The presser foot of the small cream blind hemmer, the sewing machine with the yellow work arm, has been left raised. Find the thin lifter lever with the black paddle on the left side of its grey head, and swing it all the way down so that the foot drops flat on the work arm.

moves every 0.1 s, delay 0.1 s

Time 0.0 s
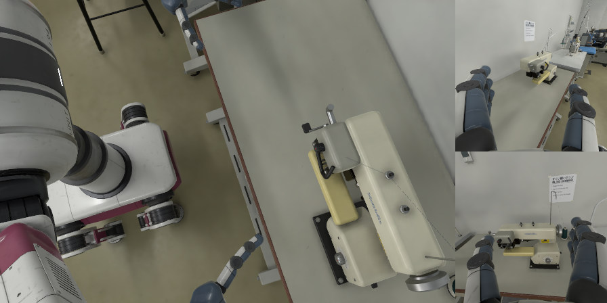C576 R522657230591507541541502409126t500425645i523574647m500574647r477574647e474575217 L496677369581507442441505419126t500576645i523426647m500426647r477426647e409617443

hold
Lt500492504i500504502m500504502r500504502
Lt500462511i500514506m500514506r500514506
Lt500429507i500537510m500537510r500537510
Lt500404490i500558507m500558507r500558507
Lt500412476i500546504m500546504r500546504
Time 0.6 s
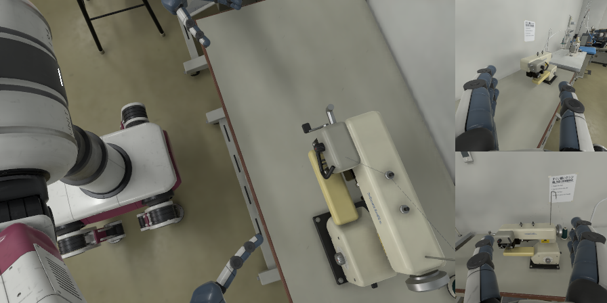C576 R522657230591507541541502409126t500425645i523574647m500574647r477574647e474575217 L496677369581507442441505419093t500549654i523439652m500439652r477439652e409617443

hold
Lt500474486
Lt500490494i500509498m500516498r500509498
Lt500497496i500511491m500525490r500511491
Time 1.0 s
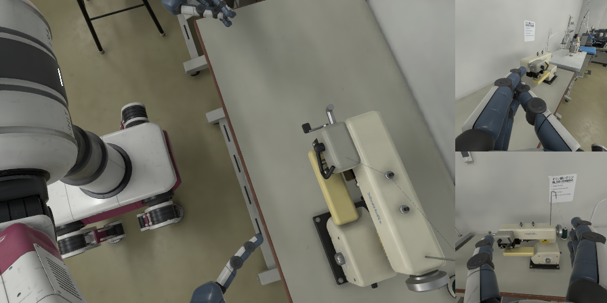C576 R522657230591507541541502409126t500425645i523574647m500574647r477574647e474575217 L496677369581507442441505419000t500479643i523483656m500469657r477483656e409617443

Lt500511501i500509474m500525473r500509474
Lt500517500i500503459m500521457r500503459
Lt500519500i500493463m500514460r500493463
Lm500514468
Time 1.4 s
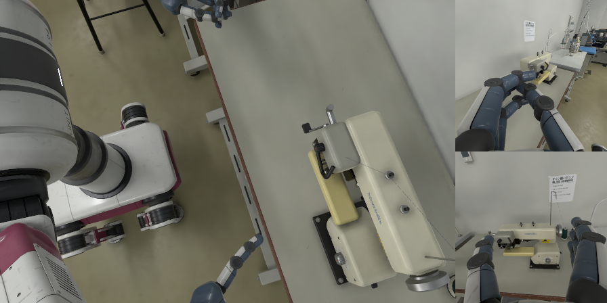C576 R522657230591507541541502409126t500425645i523574647m500574647r477574647e474575217 L496677369581507442441505419000t500483641i523499632m500473645r477499632e409617443

Lt500507500m500503485
Lt500505500i500496497m500498497r500496497
Lt500502499m500500496
Lt500502501i500499499m500501495r500499499e508492495
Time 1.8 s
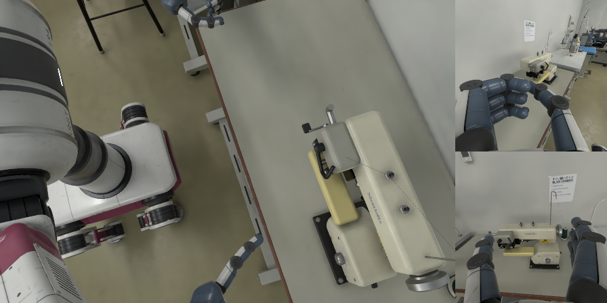C576 R522657230591507541541502409126t500425645i523574647m500574647r477574647e474575217 L496677369581507442441505419000t500499643i523490609m500486613r477490609e409617443

Le520480487
Lt500500501m500501498e528472480
Le532471475
Lt500499501m500501499e532472472
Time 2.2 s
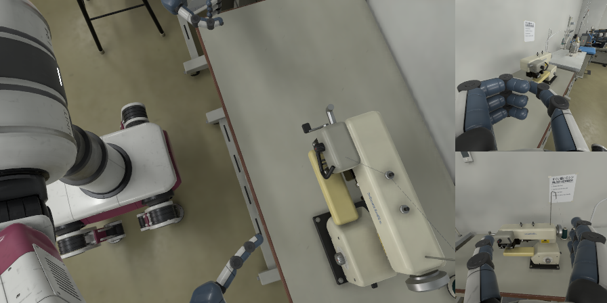C576 R522657230591507541541502409126t500425645i523574647m500574647r477574647e474575217 L496676369581507441441505419000t500501644i523489608m500487609r477489608e416609439

Le533475469
Lm500501500e534477465
Le534482463
Le533485461
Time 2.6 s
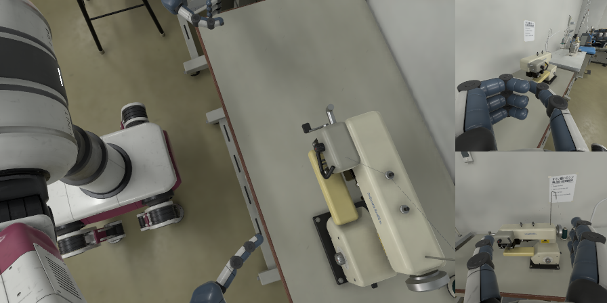C576 R522657230591507541541502409126t500425645i523574647m500574647r477574647e473575217 L496676370581507441441505419000t500500645i523489608m500488608r477489608e429598426

Le532489459
Le531493458
L502501497500499501500e527494459
L508501491502498504500e516491467
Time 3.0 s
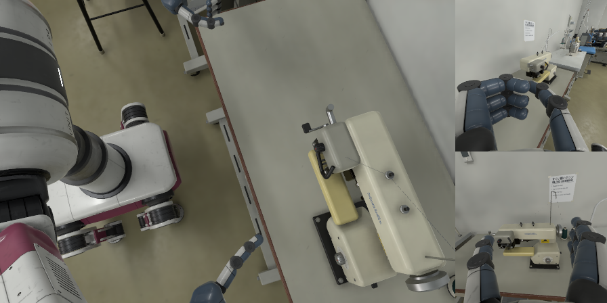C576 R522657230591507541541502409126t500425645i523574647m500574647r477574647e474575217 L496676370581507441441505419000t500500645i523489608m500489608r477489608e443593409

L515501483503497508500e506485472
L522500475505497512500e501476465
L526501470506496515500e500473454
L528501468507495517500
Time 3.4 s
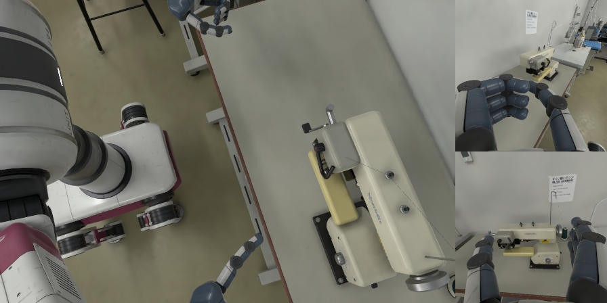C576 R522657230591507541541502409126t500425645i523574647m500574647r477574647e474575217 L502677363581518444443502418000t500500645i523489608m500489608r477489608e447587395

L528502468507495517500
L528502468507495517500
L528503468507495517500
L528503468507495517500
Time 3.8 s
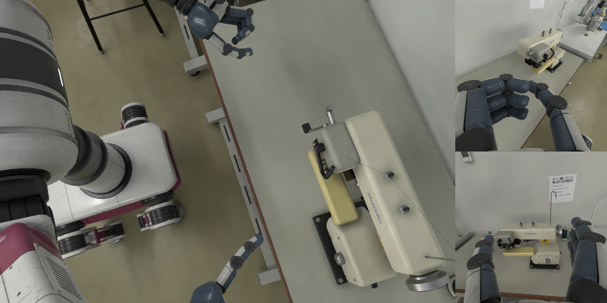C576 R522657230591507541541502409126t500425645i523574647m500574647r477574647e473575218 L514679350577542452449497414000t500500645i523489608m500489608r477489608e446578374

L529505469507495517500
L529506469507496516500
L529508469507496516500
L529510469507496517500
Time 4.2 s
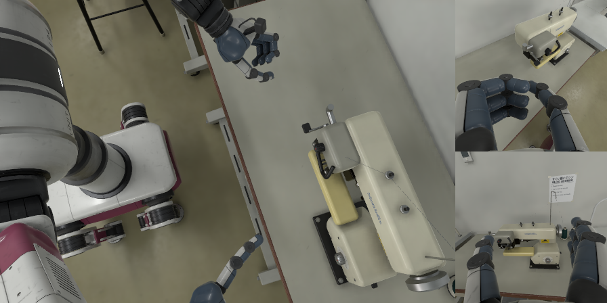C576 R522657229591507541541502409126t500425645i523574647m500574647r477574647e473575218 L526681336567564462455494411000t500500645i523489608m500489608r477489608e445576362

L530511471507495516500
L530513475507494515500
L527516477507495515500e530548508
L522517481506496514500e524543493
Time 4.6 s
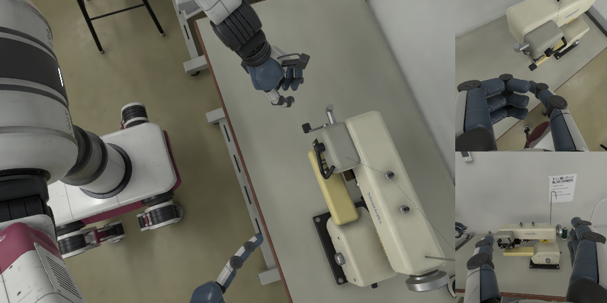C576 R522657230591507541541502409126t500425645i523574647m500574647r477574647e473575218 L539686324552581474464493407000t500500645i523489608m500489608r477489608e455589372

L516517486505497511500
L511515492503498508500
L506511495502499505500
L503506498
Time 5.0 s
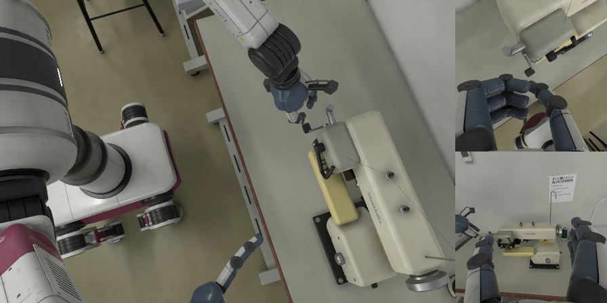C576 R522657229591507541541502409126t500425645i523574647m500574647r477574647e474575217 L546693318537591481469493405000t500500645i523489608m500489608r477489608e464606368

hold
hold
hold
L503508499
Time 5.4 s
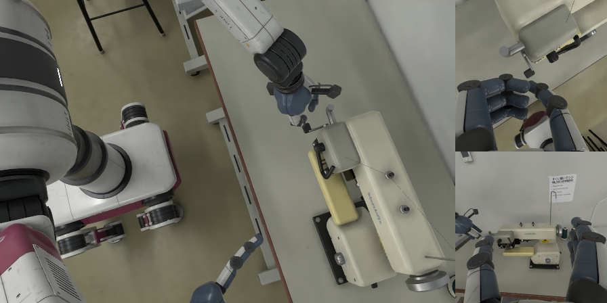C576 R522657229591507541541502409126t500425645i523574647m500574647r477574647e474575217 L546695317536592483469494405000t500500645i523489608m500489608r477489608e465608367

L507517497
L508521496
L507519497
L506515498
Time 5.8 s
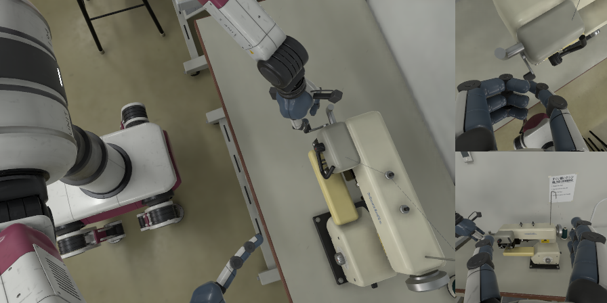C576 R522657230591507541541502409126t500425645i523574647m500574647r477574647e474575217 L549701316536592482470494405000t500500645i523489608m500489608r477489608e467614365

L504513498499500498500
L503513499498500496500
L502513501498501495500
L503513503497502494500
